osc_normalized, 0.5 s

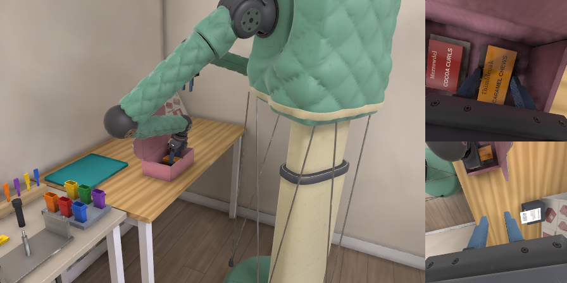R 634 176 362, 4 3 -100, 81 58 5, 31. L 518 304 35, 21 15 -97, 58 -81 0, 58. Base. Camera -906 921 798, 79 -47 -39, -50 -87 3

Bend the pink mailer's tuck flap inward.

[0.000, 0.000, 0.000, 0.000, 0.000, 0.000, 0.43, -0.030, -0.019, 0.176, -0.001, 0.003, 0.001, -0.05, 0.000, 0.000, 0.000]
